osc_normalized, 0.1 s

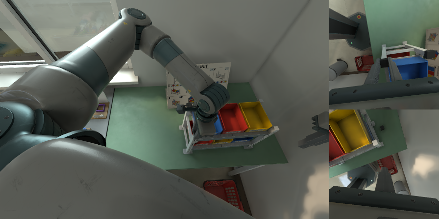R 505 -363 347, 0 1 -100, 0 -100 -1, 0. L 390 14 290, 0 0 -100, 85 53 0, 27. Base. Head 27 58. Camera 118 28 871, 47 24 -85, 45 -89 0

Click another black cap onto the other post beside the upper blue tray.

[0.000, 0.000, 0.000, 0.000, 0.000, 0.000, 1.00, -0.004, 0.003, -0.010, 0.000, 0.000, 0.000, 1.00, 0.000, 0.000, 0.000, 0.000, 0.000]
